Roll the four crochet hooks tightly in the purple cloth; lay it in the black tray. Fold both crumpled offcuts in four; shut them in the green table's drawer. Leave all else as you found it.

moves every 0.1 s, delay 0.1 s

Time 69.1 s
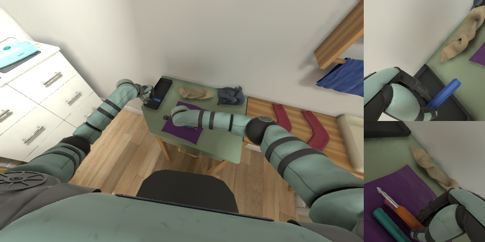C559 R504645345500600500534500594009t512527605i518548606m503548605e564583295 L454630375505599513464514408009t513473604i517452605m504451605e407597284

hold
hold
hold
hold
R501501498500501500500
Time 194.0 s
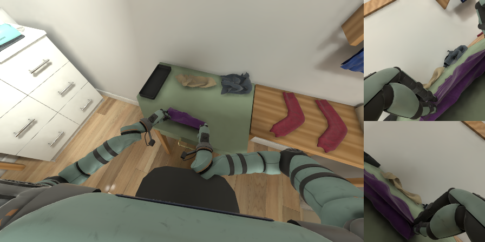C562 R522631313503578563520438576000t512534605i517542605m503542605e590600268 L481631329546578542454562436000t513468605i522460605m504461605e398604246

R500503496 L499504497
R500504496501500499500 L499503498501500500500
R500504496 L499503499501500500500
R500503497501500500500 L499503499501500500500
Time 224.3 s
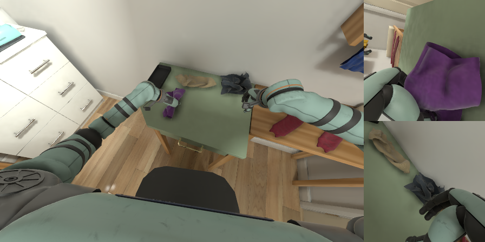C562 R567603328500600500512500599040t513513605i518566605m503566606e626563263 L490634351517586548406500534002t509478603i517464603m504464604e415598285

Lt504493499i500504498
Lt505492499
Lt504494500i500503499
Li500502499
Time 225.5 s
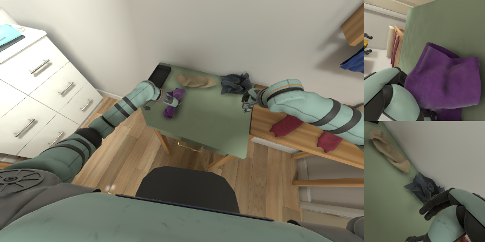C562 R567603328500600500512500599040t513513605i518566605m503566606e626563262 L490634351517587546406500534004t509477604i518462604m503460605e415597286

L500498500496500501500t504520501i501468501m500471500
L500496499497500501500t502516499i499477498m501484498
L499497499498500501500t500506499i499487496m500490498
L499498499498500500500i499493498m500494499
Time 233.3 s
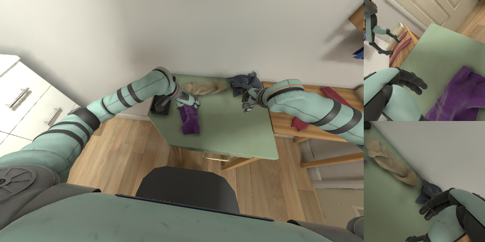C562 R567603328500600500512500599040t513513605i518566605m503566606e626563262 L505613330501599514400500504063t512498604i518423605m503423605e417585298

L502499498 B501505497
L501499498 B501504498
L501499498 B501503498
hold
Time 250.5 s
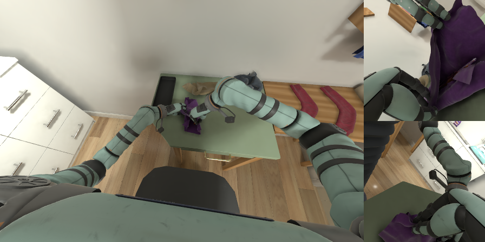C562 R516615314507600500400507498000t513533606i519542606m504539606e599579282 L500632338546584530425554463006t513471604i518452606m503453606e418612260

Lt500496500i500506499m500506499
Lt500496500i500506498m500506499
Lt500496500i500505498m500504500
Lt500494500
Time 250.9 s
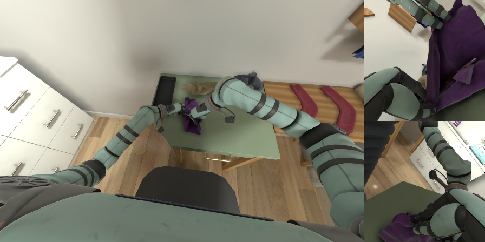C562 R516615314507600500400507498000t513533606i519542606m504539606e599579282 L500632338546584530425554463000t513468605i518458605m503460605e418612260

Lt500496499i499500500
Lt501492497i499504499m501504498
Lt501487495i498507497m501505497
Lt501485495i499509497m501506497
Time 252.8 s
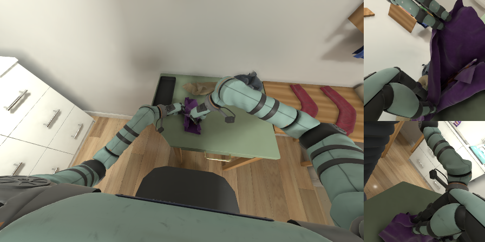C562 R516615314507600500400507498000t513533606i519542606m504539606e599579282 L500631338546584530425554463000t513467605i519459605m504460606e418612260

R501498499 L504492502500503502500
R502498499500501501500 L507486506499506505500
R502499499500501502500 L509484507499507506500
R502499499500501502500 L509484507500508505500
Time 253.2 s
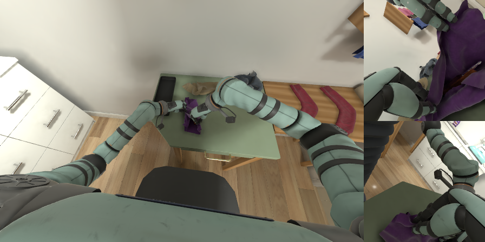C562 R517615314506600500400506498000t513533606i519542606m504539606e600580282 L502628340543586527420550467000t513467605i519459605m504461606e418610265

R502498499 L509484507500508505500
R503498498500501501500 L509485507499507506500
R504498498500501502500 L512486506500507506500
R505498499500501503500 L516487506500507507500
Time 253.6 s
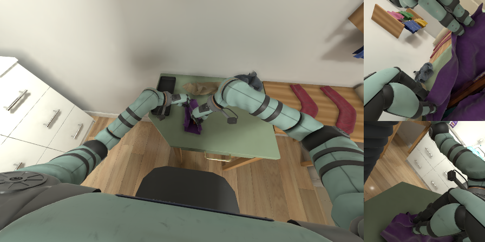C562 R518614314504600500400504500000t513533606i519542606m504539606e601580280 L506622343539590521413543476000t513467605i519459605m504461606e419605277

R506499498500501503500 L517488506500507507500
R507499498500501503500 L517488506501508507500
R506499498500501503500 L517488506501507507500
R506499498500501503500e504506491 L517488506500507507500
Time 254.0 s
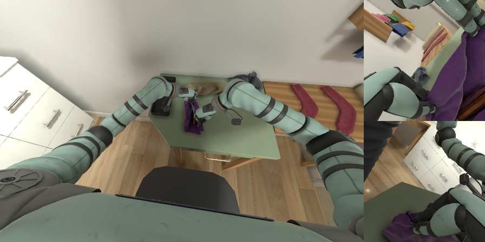C562 R520614313499600500400499501000t513533606i519542606m504539606e604581277 L513618346531593518407533486000t513467605i519459605m504461606e424599288

R506498498501501503500 L517488506500507507500
R507499498501501503500 L517489506501507507500
R512502498500502504500 L519494504501506507500
R517503497500502506500 L521499502500505508500
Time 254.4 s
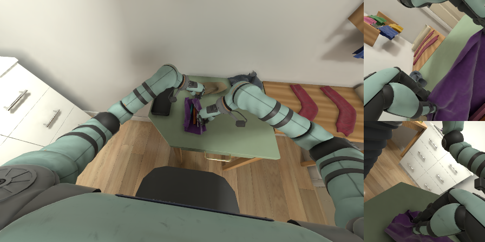C562 R523615313494600500400494503000t513533606i519542606m504539606e606583273 L521614349522596515403523496000t513467605i519459605m504461606e431591298

R519504496500502507500 L522502501500505509500
R520505496501503507500 L522502501501505509500
R519505496501503506500 L522502501501505509500i497509496
R518505496501502506500 L521503501500504509500
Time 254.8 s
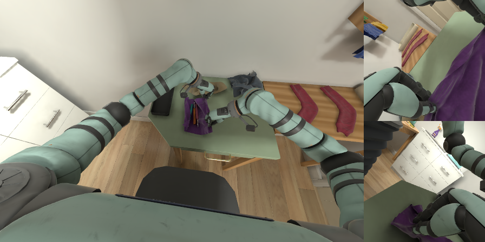C562 R531617312484599501402484507000t513533606i519542606m504539606e612586263 L530616350510599514401510504000t513467605i520458605m504461606e442585304

R517508496500502507500 L519507500501503509500
R516512495500501508500 L517511500502501509500
R515514495501501507500 L516513500502501509500
R514514495501502507500 L515513500501501509500t500486495
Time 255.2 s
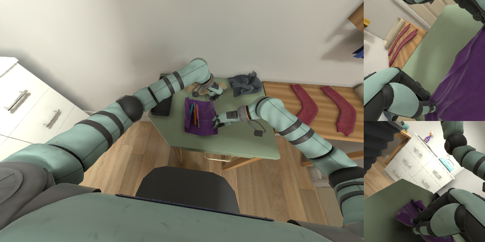C562 R538622312473596503404473509000t512533606i519542606m504540606e615589254 L538620350497599514400496508000t514466605i517457606m504461606e455579307

R514514495501502508500 L515513500501501509500
R513513496501501507500 L514512499502500508500
R507508496500501504500 L508507500502500505500
hold
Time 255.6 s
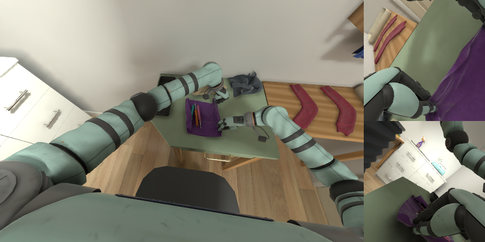C562 R544627311463593505408462511000t512534606i519542605m504541606e615593245 L545626350485598515402483509000t514466605i517457606m504461606e468575306

L498499501
hold
hold
hold
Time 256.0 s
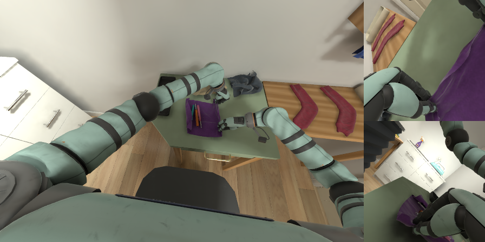C562 R545628311462593505408462511000t511534606i519542605m503541606e615593244 L545626350484597516402482509000t514466605i517457606m504462606e471574305

hold
hold
hold
hold
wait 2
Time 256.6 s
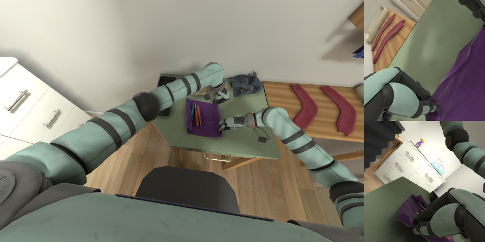C562 R545628311462593505408462511000t511534606i519542605m503541606e615593244 L545626350484597516402482509000t514466605i518456606m504463605e471574305

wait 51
R499503497499499495500 L499504500500500496500
R500507497498499491500 L499508500499501493500
R501508497498500489500 L499510501499501492500
R501508498499500489500 L500510501499501492500
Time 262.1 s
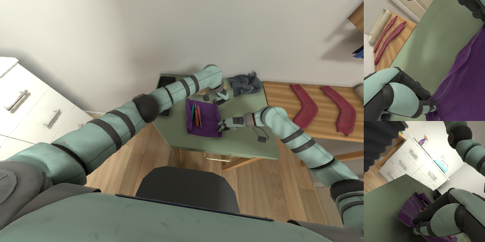C562 R545630311468595504406468511000t511534606i519542605m503541606e616592246 L546629349489598515401487510000t514466605i517456606m504463605e470576305

R501508497499500489500 L500510500499501492500
R500507497498500489500 L500510500500500492500
R499504497 L499506501500500495500
R499501498
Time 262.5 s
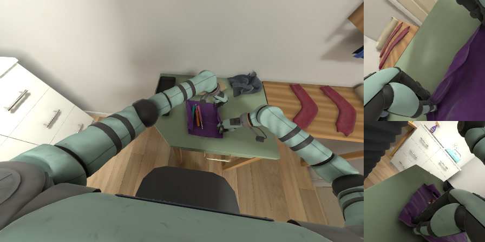C562 R547634311484599502402484512000t511534606i519542605m503541606e616590249 L547634349500599514401498512000t515466605i517456606m504463605e469580302

R499499497500500499500
hold
hold
R498499498
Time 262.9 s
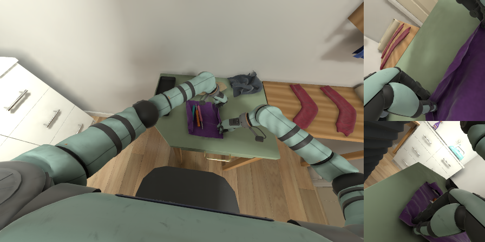C562 R547634311486599502402486512000t511534606i519542605m503541607e616589250 L547634349501599513401500512000t515465605i517456606m504463605e469580302

Rt503516495 Lm500502498
Rt502509497i499497498m500499498 Lt499494497i500505498m500496499
Rt502497499i499507500m500510500 Lt498505499i500493501m500490500
Rt502490499i500513501m500513499 Lt498511500i500490500m500480503
Rt502489499i499515500m500512499 Lt497513500i500488499m500483501
Ri500510499 Lt499509500i500492499
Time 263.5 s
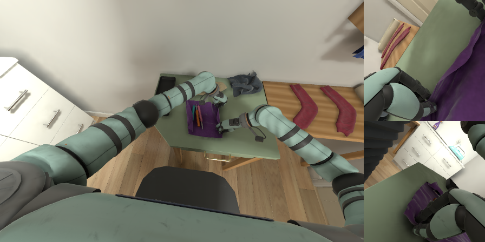C562 R547634310486599502402486512004t512531605i518547606m503549606e616590250 L547634350501599514401500512003t514469604i518451606m504454605e469580302

Rt500496500 Li500497499m500497499
Ri500501500m500501500 Lt500501500
hold
Ri500499500
hold
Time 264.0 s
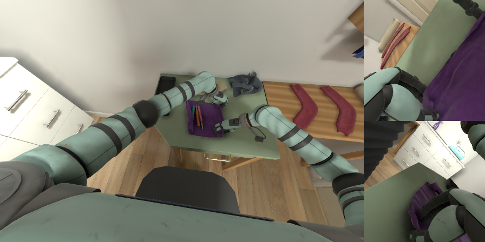C562 R547634310486599502402486512021t513523605i518556605m503556605e616590250 L547634350502599514401500512021t513477604i518445605m504444605e469580302

hold
hold
R499498499
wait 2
R499496499 L498495499
R498488499500500501500 L497487499501499501500
R498479499500500502500e502496502 L496479499501499503500
R498476499500500502500 L496476499500500504500
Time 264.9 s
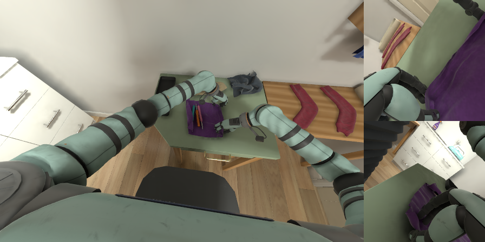C562 R546632310485599502402485512020t513523605i518555605m503556605e617589250 L547632350501599514401499511021t513477604i518445605m504444605e467580303

R496478500501500502500 L494477499500500504500
R488484501501500503500 L487483500500499504500
R479490502500500505500 L480490502500499505500
R475493503500500505500 L476493504500500506500
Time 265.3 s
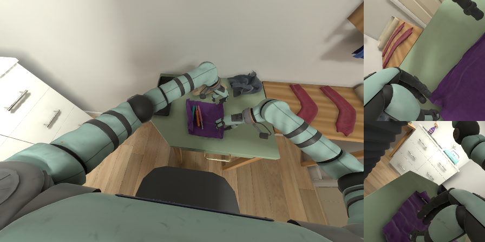C562 R544624311482598503402482512020t513523605i518555605m503556605e618587251 L543624350494599514401493511021t513477604i518445605m504444605e464577306

R476494502501500504500 L475493504499500507500
R476493502501500504500 L476492503499499507500
R476493502501500505500 L477492502500499506500
R476493502501500505500 L477493503500499506500
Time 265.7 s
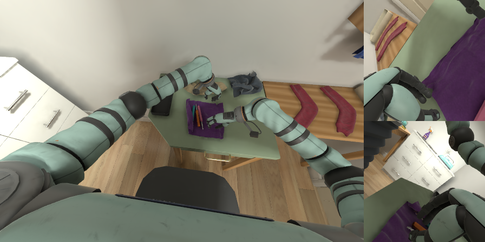C562 R533621312475597503404475512020t513523605i518555605m503556605e613590255 L533621352485598513402483510021t513477604i518445605m504444605e458576308

R477494502501500505500 L477495503499499507500
R479498502501500504500 L480499502500500506500
R482502501501500504500 L482504502500500506500
R483504501501500505500 L483506502500499506500
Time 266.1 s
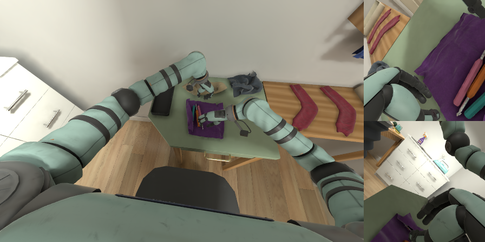C562 R524620313468595504406468511020t513523605i518555605m503556605e608594258 L524620353476596513404474509021t513477604i518445605m504444605e453575310

R484505501501500505500 L483506502500499506500
R483505501501500505500 L484506502500499506500
R485504501500500504500 L485506502500500506500
R491502500 L491503501500500504500
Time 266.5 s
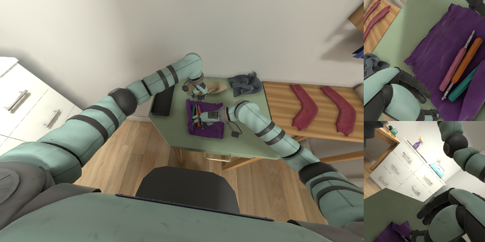C562 R516622314461592505409461511020t513523605i518555605m503556605e602598258 L516623355467594513406466508021t513477604i518445605m504444605e451575310

L497499499
hold
hold
hold
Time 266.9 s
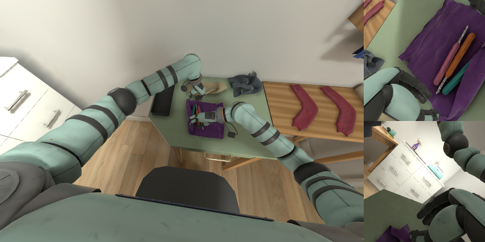C562 R514623314460591504409459511020t513523605i518555605m503556605e601600258 L514624355463592512408462508021t513477604i518445605m504444605e451574310

hold
R499498500 L498499499
hold
R499498499
L499498499
hold
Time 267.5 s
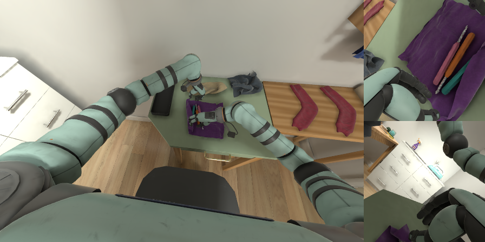C562 R514623314460591504409459511020t513523605i518555605m503556605e601599258 L514624355464592512408462508021t513477604i518445605m504444605e450575310

Rt500501500m500499500
R496499500500500497500t500503499
R490500501499500491500t500507498i500497499m500498499
R486500502499500487500t500502500i499500500m500499500e490493523
R486500503499500486500t500504499i500498499m500498499
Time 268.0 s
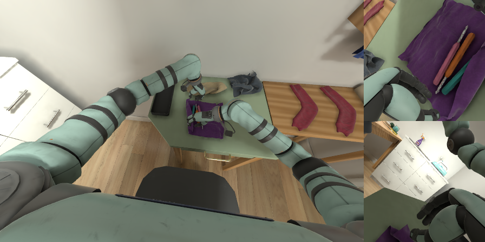C562 R512623315468595504406468511015t513527604i518554605m503554605e600598262 L514624355463592512408462508021t513477604i518445605m504444605e450575310

R486499502498500486500t501506498i500496499m500497499
R487500502498500486500t501509498i500495499m500497499
R487500502499500486500
R486500502499500487500t499493502i500503502m500502501
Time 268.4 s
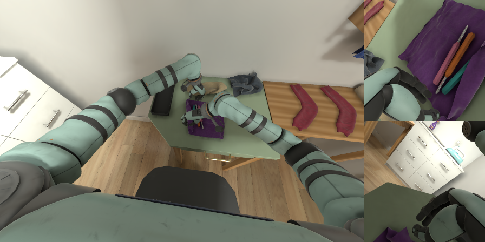C562 R507624316488599501401488512005t514533602i518550604m503552604e594594272 L514624355464592512408462508021t513477604i518445605m504444605e450574310

R489501501498500487500
R495503501498500486500i500503501
R499504500498500486500
R500505500499500487500
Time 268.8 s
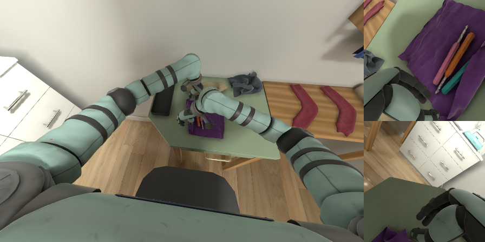C562 R504626317509600499401509512015t513526604i518553605m503554605e587588282 L514624355464592512408462508021t513477604i518445605m504444605e450574310

R500505501499500487500
R499505501498500486500
R499505500498500489500
R500505499499500494500
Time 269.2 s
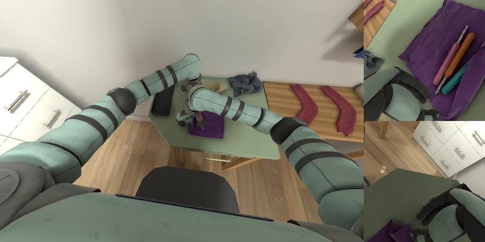C562 R504629317529596496405529511016t513525604i518553605m503554605e581583288 L514624355464592512408462508021t513477604i518445605m504444605e450574310

R500505498500500497500
R500505498500500498500
R502504499
R505502499
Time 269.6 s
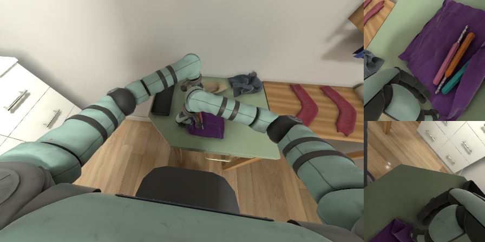C562 R505632317534594496407534511016t513525604i518553605m503554605e578582290 L514624355464592512408462508021t513477604i518445605m504444605e450574310

R506500498
R507499498
hold
R502498499
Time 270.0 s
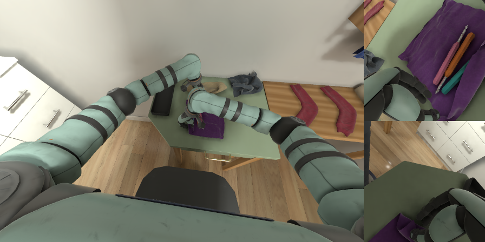C562 R507632317534594496407534511016t513525604i518553605m503554605e581583289 L514624355464592512408463508021t513477604i518445605m504444605e450574310

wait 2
Rt500501500
Rt500505500i500495500m500495500
hold
Rt500505500i500495500m500495500
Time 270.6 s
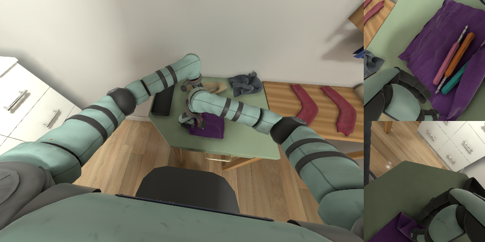C562 R508632317534594496407534511014t513526604i518553605m503553605e581583289 L514624355464592512408463508021t513477604i518445605m504444605e450574310

Rt500504500i500495500m500495500
Rt500504500i500495500m500495500
Rt500504500i500495500m500495500
Rt500504500i500494499m500495500
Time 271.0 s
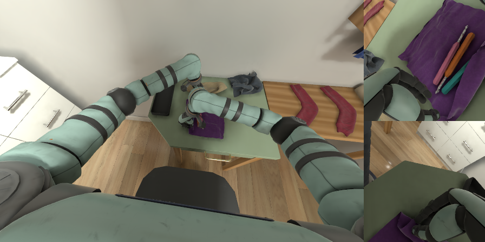C562 R508632317534594496407534511002t513532604i518546606m503546605e581583289 L514624355464592512408463508021t513477604i518445605m504444605e450574310

Rt500505500i500494499m500495500
Rt500505500m500494500
Rt500506500i500495499
Rt500506499i499497499m500498499
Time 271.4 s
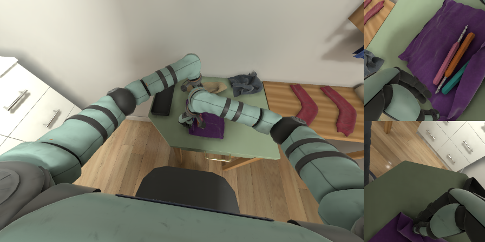C562 R508632317534594496407534511000t512534605i518542606m503541606e581583289 L514624355464592512408463508021t513477604i518445605m504444605e450574310

Rt501511497i499494498m501497498
Rt502516495i498490496m501495497
Rm501494497
Rt502515495
Ri500490496
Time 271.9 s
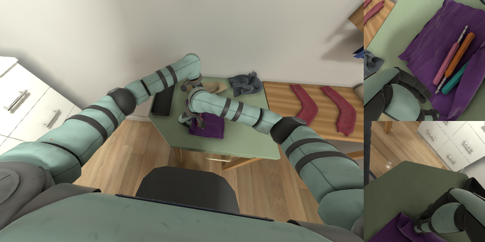C562 R508632317534594496407534511000t512536605i518541605m504539606e581583289 L514624355464592512408463508021t513477604i518445605m504444605e450574310

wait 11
R500498499
hold
hold
R499498499 L499498499500500499500
R498495499501500502500 L497498499500499497500
R497492500501500505500 L495498498500498495500
R497492500501500507500e504506494 L495497498499498493500
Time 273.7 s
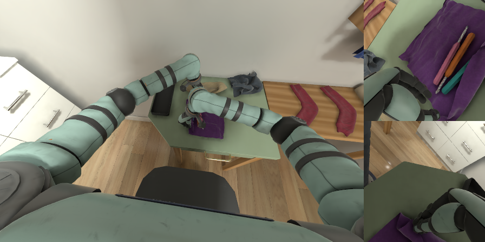C562 R507631317532595496406533511000t512536605i518541605m504539606e581583288 L513624355465593512407464507021t513477604i518445605m504444605e449575310

R497492499501500507500e504507493 L495497499499498493500
R497491499501500506500 L494497498500498493500
R497491500501500505500 L494497498500497493500
R496491499501500505500t501501499i499501500m500503500 L494498499499497493500
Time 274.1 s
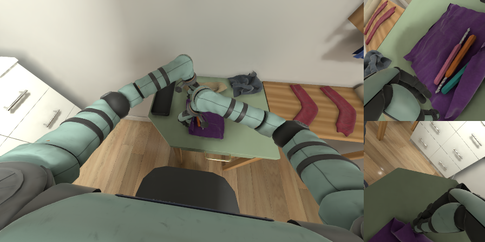C562 R506628317523597497403523512000t512536605i518541605m504539606e584585286 L511624355475596511403474504021t513477604i518445605m504444605e443578308

R497492499500500504500 L495498499499498494500
R499495500500500502500 L497498499500499496500
hold
R500498499
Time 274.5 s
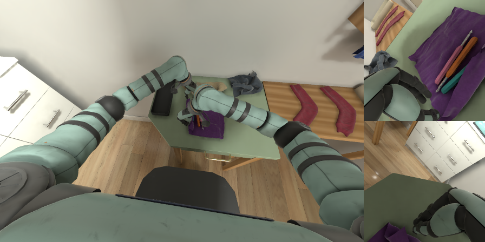C562 R504626317517598498402518512000t512534605i517541605m504541605e585585286 L510623354483598509402483501021t513477604i518445605m504444605e439580307

Rt501504499i501500500
hold
hold
Rt500503499
Ri500501500
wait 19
R500500498500500499500t501501499i500502501m500501500
R501501496500500498500t500496499i501509502m500506500
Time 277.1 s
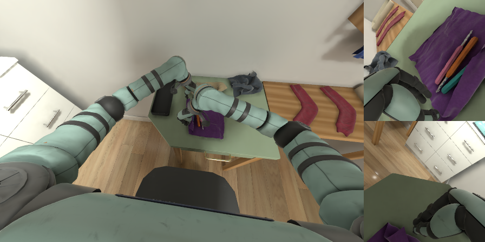C562 R504626317518598498402518512000t512534605i518541605m504542606e584585286 L510623354483598509401483501021t513477604i518445605m504444605e438581307

R501501496500500497500t500491499i501512501m500508500
R501501496500500497500t500490500i501513501m500511500
R501501496500500497500i499510500
R501501497499500497500i499505499
